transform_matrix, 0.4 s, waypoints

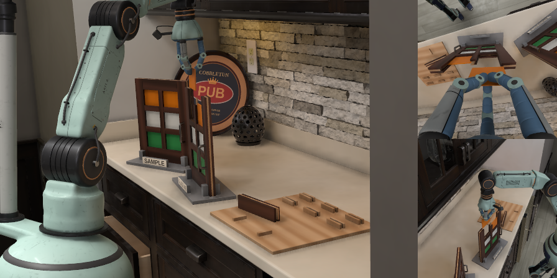R 507 83 365, 2 -4 -100, 93 36 0, 2, tips 0 -6 147, 7 4 147, -10 6 148. Base. Camera -1045 -1320 615, 74 64 -22, 65 -76 -5
matrix: -0.364 0.931 0.018 0.507 0.931 0.364 -0.036 0.083 -0.040 0.004 -0.999 0.365; gripper: 0.002; thumb: 0.000 -0.006 0.147; index: 0.007 0.004 0.147; middle: -0.010 0.006 0.148
base: 0.000 0.000 0.000

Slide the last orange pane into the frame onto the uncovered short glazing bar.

matrix: -0.364 0.931 0.018 0.507 0.931 0.364 -0.036 0.085 -0.040 0.004 -0.999 0.327; gripper: 0.000; thumb: 0.000 -0.001 0.144; index: 0.003 0.002 0.144; middle: -0.003 0.000 0.144
